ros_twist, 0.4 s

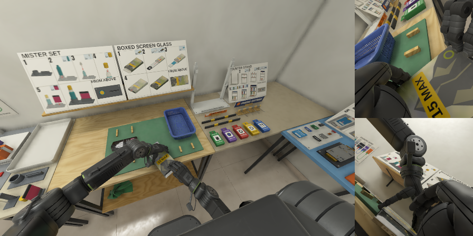R 364 -73 39, 70 43 -58, 49 30 82, 44, tips 13 10 105, 18 67 105, 4 68 106, -11 67 103, -23 70 92. L 464 -33 23, -5 -2 -100, -41 91 0, 81, tips 12 14 102, 18 -91 103, 3 -89 105, -10 -89 102, -23 -85 87. Base. Camera 129 -25 663, 67 -22 -71, -31 -95 0

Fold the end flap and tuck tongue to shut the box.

right_twist: {linear: {x: 0.010, y: 0.005, z: -0.038}, angular: {x: 0.00, y: 0.00, z: 0.00}}
right_gripper: {position: 0.045}
right_thumb: {thumb_x: 0.000, thumb_y: 0.000, thumb_z: 0.000}
right_index: {index_x: 0.000, index_y: 0.000, index_z: 0.000}
right_middle: {middle_x: 0.000, middle_y: 0.000, middle_z: 0.000}
right_ring: {ring_x: 0.000, ring_y: 0.000, ring_z: 0.000}
right_little: {little_x: 0.000, little_y: 0.000, little_z: 0.000}
left_twist: {linear: {x: 0.000, y: 0.000, z: 0.000}, angular: {x: 0.00, y: 0.00, z: 0.00}}
left_gripper: {position: 0.075}
left_thumb: {thumb_x: 0.000, thumb_y: 0.000, thumb_z: 0.000}
left_index: {index_x: 0.000, index_y: 0.000, index_z: 0.000}
left_middle: {middle_x: 0.000, middle_y: 0.000, middle_z: 0.000}
left_ring: {ring_x: 0.000, ring_y: 0.000, ring_z: 0.000}
left_little: {little_x: 0.000, little_y: 0.000, little_z: 0.000}
cmd_vel: {linear: {x: 0.000, y: 0.000}, angular: {z: 0.000}}
